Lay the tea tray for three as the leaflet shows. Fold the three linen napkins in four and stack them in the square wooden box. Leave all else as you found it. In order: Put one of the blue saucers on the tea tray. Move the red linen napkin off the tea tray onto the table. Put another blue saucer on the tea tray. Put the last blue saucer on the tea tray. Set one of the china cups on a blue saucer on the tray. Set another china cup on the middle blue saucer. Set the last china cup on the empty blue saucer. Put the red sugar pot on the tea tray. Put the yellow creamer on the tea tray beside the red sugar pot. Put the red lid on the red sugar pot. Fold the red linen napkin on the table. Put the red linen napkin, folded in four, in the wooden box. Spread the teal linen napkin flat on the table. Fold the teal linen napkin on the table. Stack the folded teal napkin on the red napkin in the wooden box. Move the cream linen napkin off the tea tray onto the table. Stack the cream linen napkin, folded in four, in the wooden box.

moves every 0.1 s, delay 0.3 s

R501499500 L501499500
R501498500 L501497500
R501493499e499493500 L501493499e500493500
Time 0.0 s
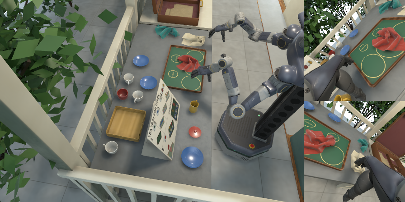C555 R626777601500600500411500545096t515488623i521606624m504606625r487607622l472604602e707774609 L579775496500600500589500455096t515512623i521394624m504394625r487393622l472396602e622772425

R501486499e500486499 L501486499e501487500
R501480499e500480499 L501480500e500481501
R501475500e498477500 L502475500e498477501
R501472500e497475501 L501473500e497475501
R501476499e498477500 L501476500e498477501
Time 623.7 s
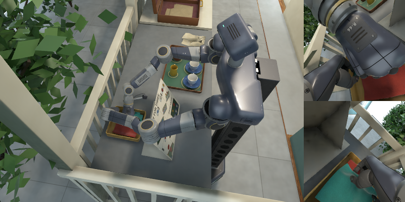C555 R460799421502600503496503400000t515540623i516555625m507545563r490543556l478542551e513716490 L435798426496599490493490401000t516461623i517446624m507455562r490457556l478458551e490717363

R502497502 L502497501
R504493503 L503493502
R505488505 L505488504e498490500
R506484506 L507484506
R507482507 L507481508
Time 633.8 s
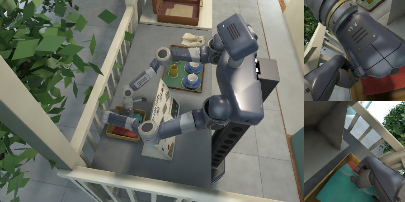C555 R460800417502600503496503400000t515540623i516555625m507545563r490543556l478542551e512717485 L434800423496599491494490401000t516461623i517446624m507455562r490457556l478458551e491719362

hold
hold
R501498501 L502498501
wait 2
R502499501
hold
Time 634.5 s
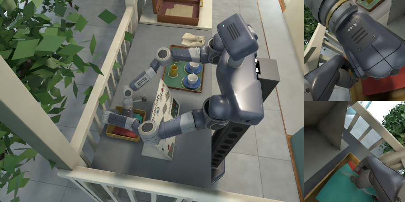C555 R459800417502600503496503400000t515540623i516555625m507545563r490543556l478542551e512717485 L434799423495599490494490401000t516461623i517446624m507455562r490457556l478458551e491719362

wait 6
R503496503 L503496502
R504492505 L504492505
R505486508 L506486508
R508481510 L508480511
R508477513 L508477513
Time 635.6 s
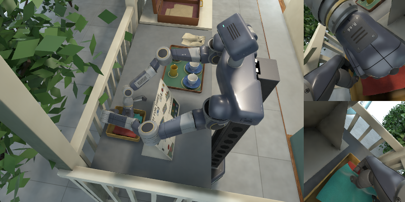C555 R460798418502600503496503400000t515540623i516555625m507545563r490543556l478542551e512716488 L434798424495599490494490401000t516461623i517446624m507455562r490457556l478458551e491718361

R508476514e502481516 L508476514e497485501
R507476514 L507476514e497483504
R506476514 L506476514
R506476514 L506476515
R505476515 L505476515
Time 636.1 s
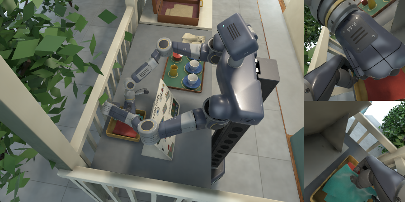C555 R463787425502600503496503400000t515540623i516555625m507545563r490543556l478542551e513706498 L438786430495599490494490401000t516461623i517446624m507455562r490457556l478458551e490710360

R505478516 L505478516
R505481517e506486513 L505480517
R505484520 L506484520
R505487523 L506487523e497494518
R506490525 L505491525e498496520
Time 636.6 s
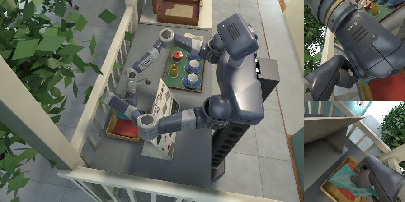C555 R466775433502600502496503400000t515540623i516555625m507545563r490543556l478542551e517697507 L440775439495599490494490401000t516461623i517446624m507455562r490457556l478458551e489703363

R506493526 L505493526e499498522
R506494526 L506493527e499499524
R505493525 L506493526e500498523
R505492524 L505493524e500500523
R505493522 L504493522e501500522
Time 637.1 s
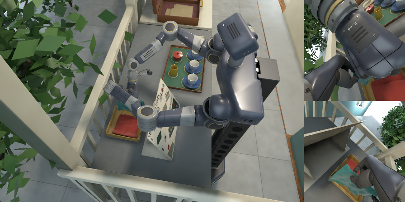C555 R469769448502600502496503400000t515540623i516555625m507545563r490543556l478542551e523694517 L443769454496599490494490401000t516461623i517446624m507455562r490457556l478458551e488700373

R504496516 L505496516
R503497510 L503497510
R502498504 L501498504
hold
hold
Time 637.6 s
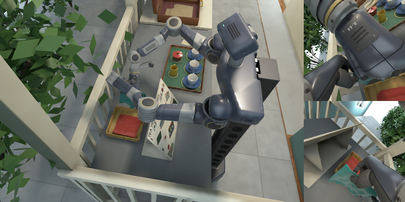C555 R470767458502600502496502400000t515540623i516555625m507545563r490543556l478542551e528692524 L445767463495599490494490401000t516461623i517446624m507455562r490457556l478458551e489699382

hold
R501499500
hold
hold
L501499498
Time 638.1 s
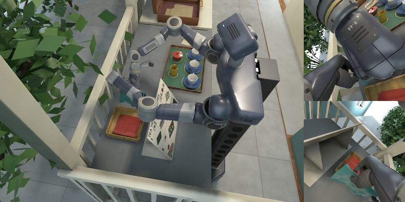C555 R471767458502600502496503400000t515540623i516555625m507545563r490543556l478542551e528692524 L445767463495599490494490401000t516461623i517446624m507455562r490457556l478458551e489699382

hold
hold
hold
hold
hold
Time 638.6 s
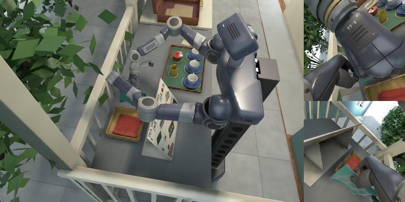C555 R470767458502600502496503400000t515540623i516555625m507545563r490543556l478542551e528692524 L445767463495599490494490401000t516461623i517446624m507455562r490457556l478458551e489699382

hold
hold
hold
hold
hold
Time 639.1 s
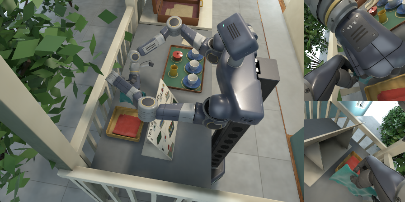C555 R470767458502600502496503400000t515540623i516555625m507545563r490543556l478542551e528692524 L445767463495599490494490401000t516461623i517446624m507455562r490457556l478458551e489699382

hold
hold
hold
hold
hold
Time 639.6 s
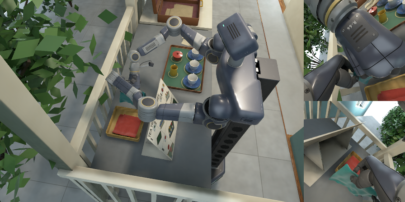C555 R470767458502600502496503400000t515540623i516555625m507545563r490543556l478542551e528692524 L445767463495599490494490401000t516461623i517446624m507455562r490457556l478458551e489699382

hold
hold
B498495500
B494484500
B488470501
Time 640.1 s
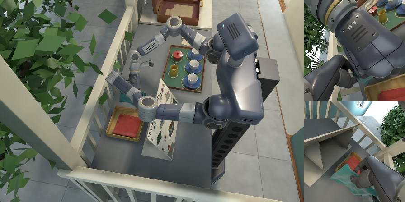C555 R470767458502600503496503400000t515540623i516555625m507545563r490543556l478542551e528692524 L445767463495599490494490401000t516461623i517446624m507455562r490457556l478458551e489699382

B484459500
B481451500
B479447500
B479448500
B482454500
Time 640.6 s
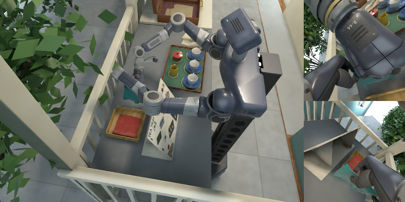C555 R483767476502600502496503400000t515540623i516555625m507545563r490543556l478542551e539692540 L457767482495599490494490401000t516461623i517446624m507455562r490457556l478458551e499699398

B486464500
B491476500
B496489500
B499495500
B500490500
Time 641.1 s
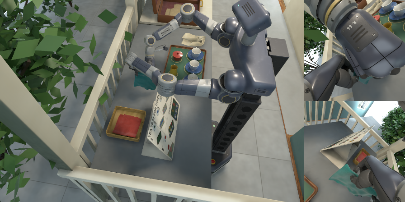C555 R495767494502600502496502400000t515540623i516555625m507545563r490543556l478542551e551692560 L469767500495599490494489401000t516461623i517446624m507455562r490457556l478458551e512700418

B501480501
B501471502
B500463501
R503499505499500500500 B500456501
R502499500 B501450502
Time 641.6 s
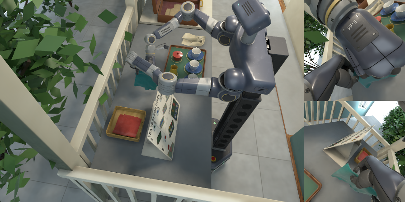C555 R496767503502600503496503400000t515540623i516555625m507545563r490543556l478542551e553692568 L470767508496599491494490401000t516461623i517446624m507455562r490457556l478458551e514700426

B501445502
B501441502
B501439503
B501437503
B501436502
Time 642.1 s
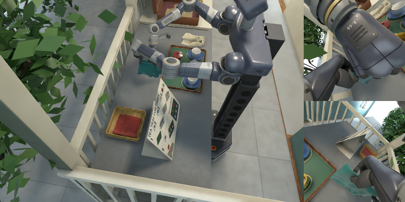C555 R501767528502600502497502400000t515540623i516555625m507545563r490543556l478542551e558692595 L475767533496599490495490401000t516461623i517446624m507455562r490457556l478458551e520700453

B501437502
B501439502
B500443502
B500447502
B501452502
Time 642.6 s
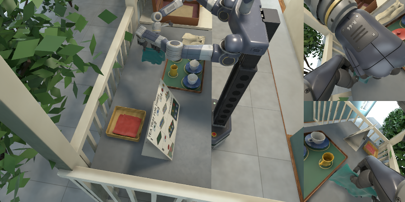C555 R507767562502600502498502400000t515540623i516555625m507545563r490543556l478542551e563692629 L481767567496599490496490401000t516461623i517446624m507455562r490457556l478458551e527699486

B501459502
B500466501
B500474501
B501483501
B500492500
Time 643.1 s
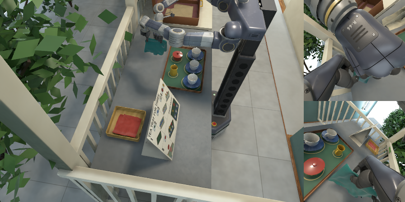C555 R511767586502600502498502400000t515540623i516555625m507545563r490543556l478542551e567692653 L485767590496599490496490401000t516461623i517446624m507455562r490457556l478458551e531699510

B503493500
B511486500
L501500501 B520476500
B523472500
B520475500
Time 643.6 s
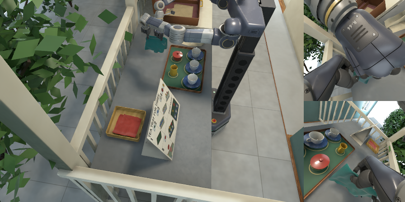C555 R510766592502600503499503400000t515540623i516555625m507545563r490543556l478542551e566692660 L484766597495599491497491400000t516461623i517446624m507455562r490457556l478458551e531700517

B512485500
hold
hold
hold
hold
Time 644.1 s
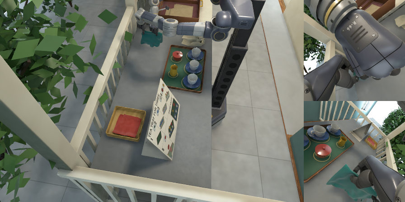C555 R503767606503600501498501400000t515540623i516555625m507545563r490543556l478542551e560692672 L477768611496599489496489401000t516461623i517446624m507455562r490457556l478458551e524699528

hold
hold
R501500501
hold
hold
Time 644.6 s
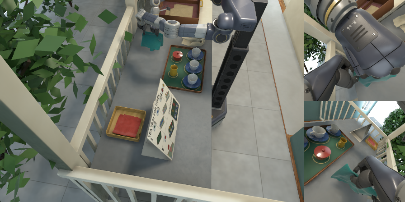C555 R504767604502600502499502400000t515540623i516555625m507545563r490543556l478542551e560692671 L478767609496599490497490401000t516461623i517446624m507455562r490457556l478458551e525700529

hold
hold
hold
hold
hold
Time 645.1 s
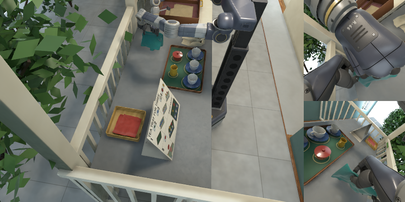C555 R504767604502600502499502400000t515540623i516555625m507545563r490543556l478542551e560692672 L478767608496599490497490401000t516461623i517446624m507455562r490457556l478458551e525699528

L502499499
hold
hold
hold
hold
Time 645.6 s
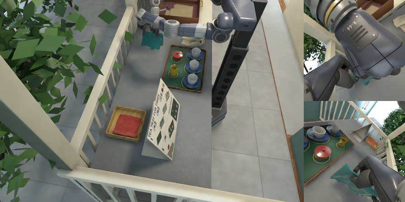C555 R504767604502600502499502400000t515540623i516555625m507545563r490543556l478542551e560692672 L478767608496599490497490401000t516461623i517446624m507455562r490457556l478458551e525700528

hold
hold
hold
hold
hold
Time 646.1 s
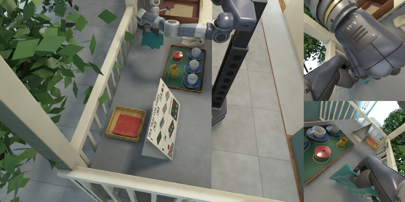C555 R504767604502600502499502400000t515540623i516555625m507545563r490543556l478542551e560692672 L478767608496599490497490401000t516461623i517446624m507455562r490457556l478458551e525700528

hold
hold
hold
hold
hold
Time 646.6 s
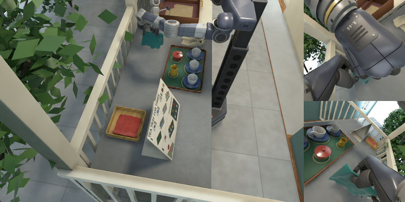C555 R504767604502600502499502400000t515540623i516555625m507545563r490543556l478542551e560692672 L478767608496599490497490401000t516461623i517446624m507455562r490457556l478458551e525700528

R502500497 L502500496
R503501493 L503501493
R504502488 L504502488
R505503484 L505503483
R506504481 L506503480
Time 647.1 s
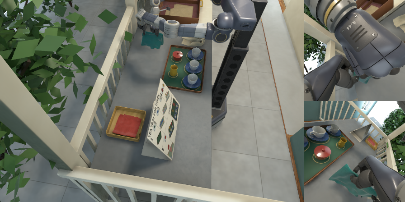C555 R505767602502600502498502400000t515540623i516555625m507545563r490543556l478542551e560692671 L479768607496599490496490401000t516461623i517446624m507455562r490457556l478458551e524700527

R505505480 L506504480
R505506482e493499489 L506505482
R505508485500500501500e493502490 L505507484
R504511489e495506493 L504512489
R503515494 L503516494e500506498
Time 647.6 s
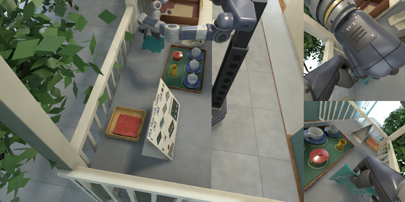C555 R507770593502600502499502400000t515540623i516555625m507545563r490543556l478542551e556693667 L481770598496599490497490401000t516461623i517446624m507455562r490457556l478458551e525700516

R502517500 L502517499
R502518504 L501517503
R502517508 L503517508
R503515512 L503515512
R504513514 L503514513500499501500
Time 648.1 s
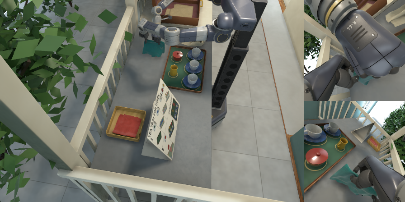C555 R508780591502600502499502400000t515540623i516555625m507545563r490543556l478542551e555698665 L482780595496599490497490401000t516461623i517446624m507455562r490457556l478458551e525703515

R504513515 L504513515
R504513516 L504513515501500500500
R504513516e504508506 L504513515502500500500
R504512515e504506505 L503513515503500500500e501511516
R504512515501500500500 L503512514504500500500e502511514
